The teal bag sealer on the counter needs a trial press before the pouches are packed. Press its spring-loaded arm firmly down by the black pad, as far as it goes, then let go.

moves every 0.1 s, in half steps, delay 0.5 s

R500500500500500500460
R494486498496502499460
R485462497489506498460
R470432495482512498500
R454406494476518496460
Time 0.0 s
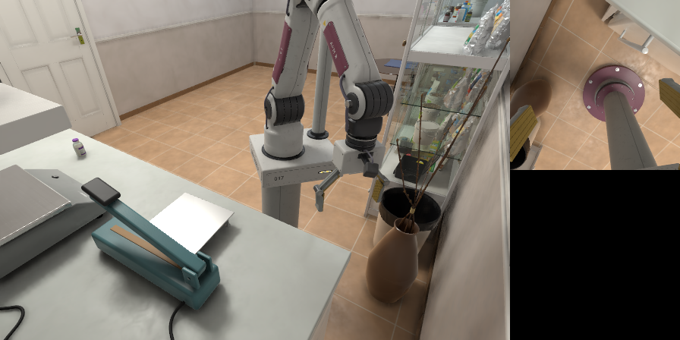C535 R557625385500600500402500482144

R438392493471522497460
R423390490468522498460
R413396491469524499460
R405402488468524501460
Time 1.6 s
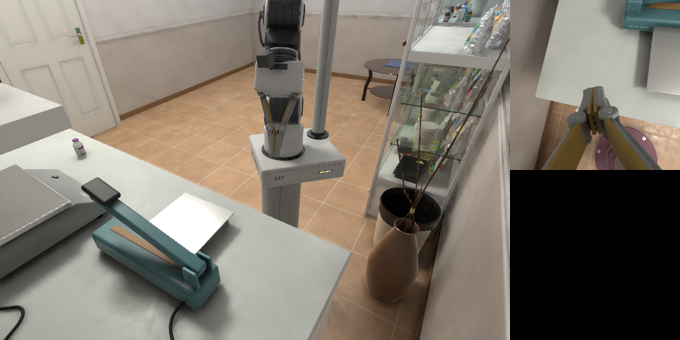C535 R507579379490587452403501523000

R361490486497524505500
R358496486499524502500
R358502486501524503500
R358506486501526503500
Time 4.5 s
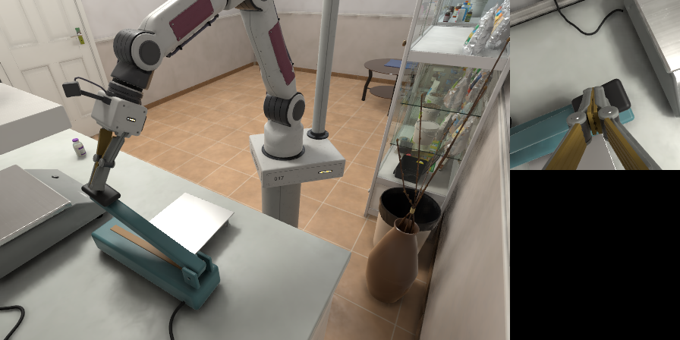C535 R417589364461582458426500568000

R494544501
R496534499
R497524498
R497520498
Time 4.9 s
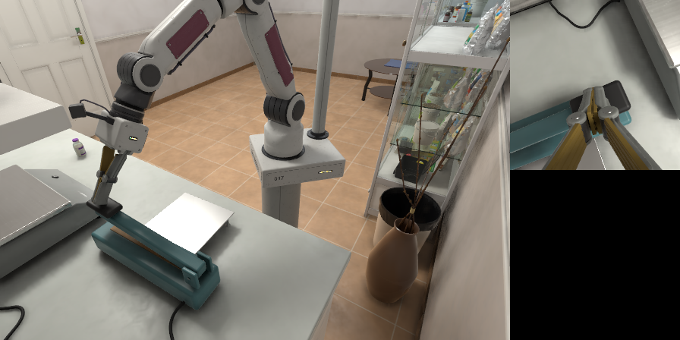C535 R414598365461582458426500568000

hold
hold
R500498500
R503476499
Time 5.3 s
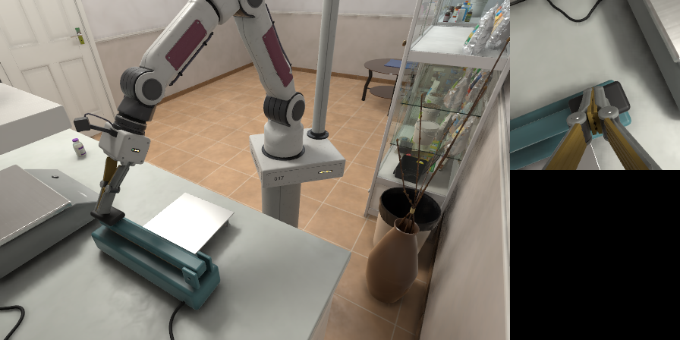C535 R414604366461581457426500568000

R508448498
R513424494
R518414490
R522410488500500500540
R530402494500500500540
R537396505500500500540
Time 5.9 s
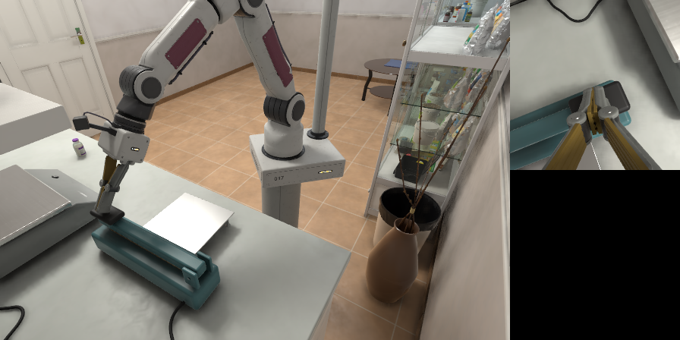C535 R414601366461582458426500568000

R545398530499500502540
R553406551500500500540
R555424565500500500540
R553442566500500500540
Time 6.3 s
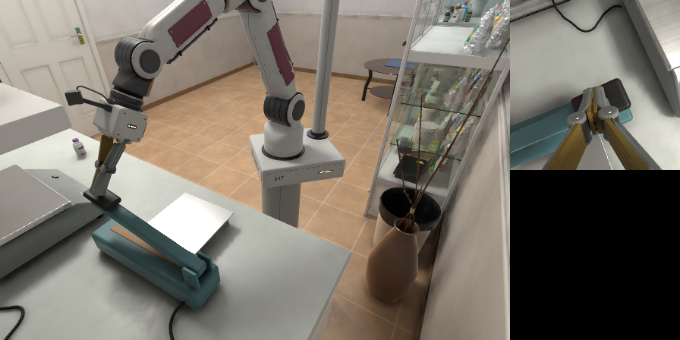C535 R418586364461582458426500568000

R540462555500500500540
R529476543501500498540
R515488524501500498537
R507494512
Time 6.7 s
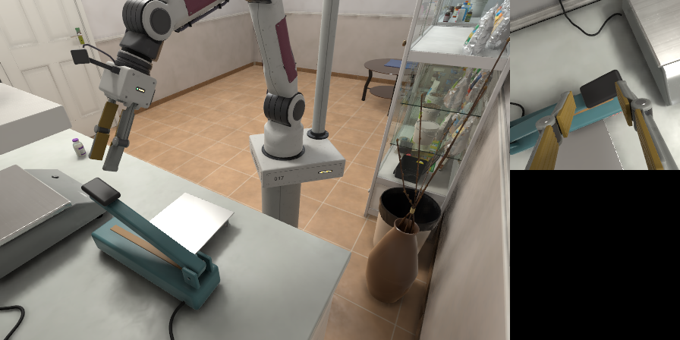C535 R425572370461582458426500568066

hold
hold
hold
R500500500
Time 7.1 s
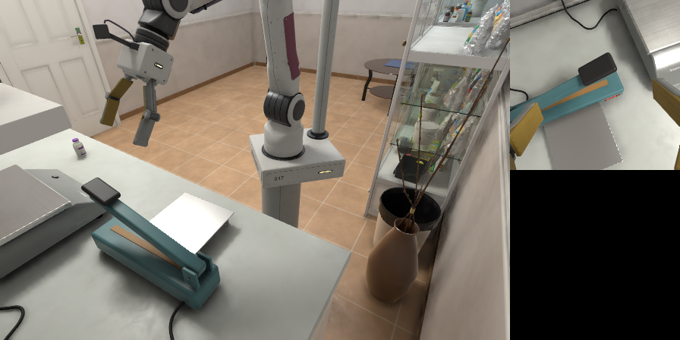C535 R431565379461582458426500568143

hold
hold
hold
hold
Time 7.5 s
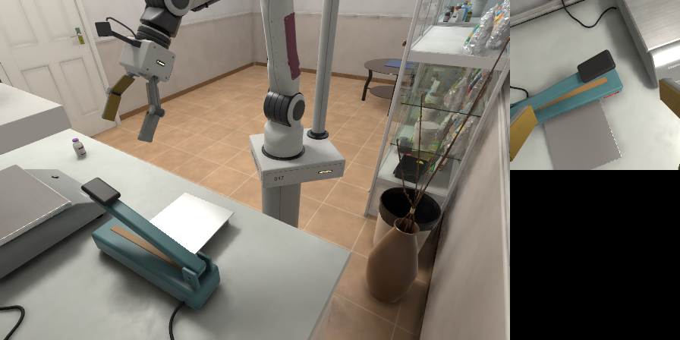C535 R432565379461582458426500568144

hold
hold
hold
hold
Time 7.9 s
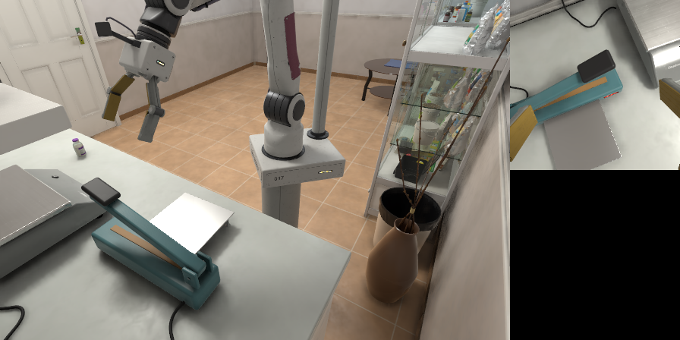C535 R432565379461582458426500568144

hold
hold
hold
hold
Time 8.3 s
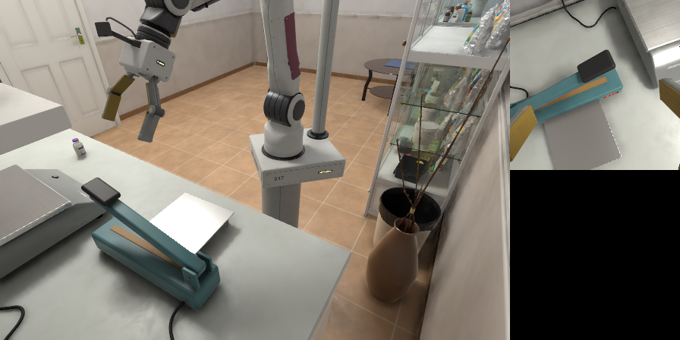C535 R432565379461582458426500568144

done
